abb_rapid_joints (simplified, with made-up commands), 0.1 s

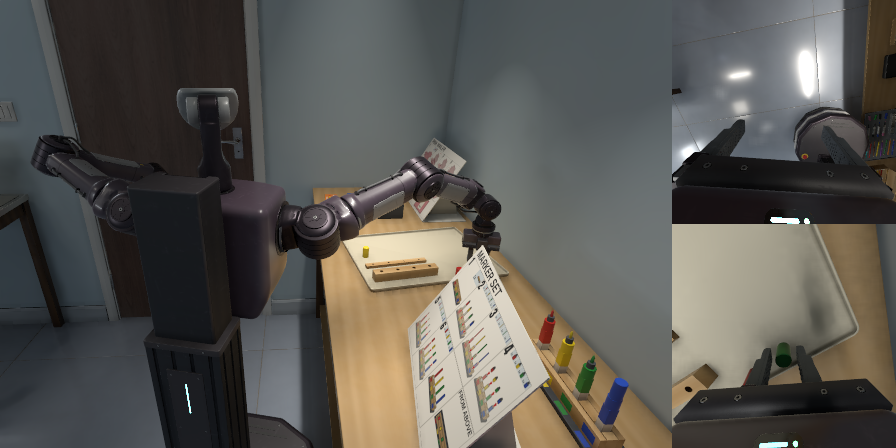R joints -60 132 -2 47 -40 57 -76, 483 -669 33, 0 0 -100, -6 -100 0, 34. L joints -34 116 18 114 -64 12 128, 404 380 3, 0 0 -100, 0 -100 0, 110. Torso joints 582. Base. Camera -757 -399 706, 90 14 -41, 17 -99 2
T_ROB_R: MoveAbsJ [-59.7,132.0,-1.8,47.3,-39.7,57.2,-75.8], v10, fine, tool0;
T_ROB_R: g_MoveTo 34.5;
T_ROB_L: MoveAbsJ [-34.3,115.7,18.0,113.9,-64.2,11.7,128.2], v10, fine, tool0;
T_ROB_L: g_MoveTo 110.0;
Set_torso [581.6];
Set_base [0.0,0.0,0.0];

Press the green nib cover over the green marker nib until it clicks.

T_ROB_R: g_MoveTo 14.3;
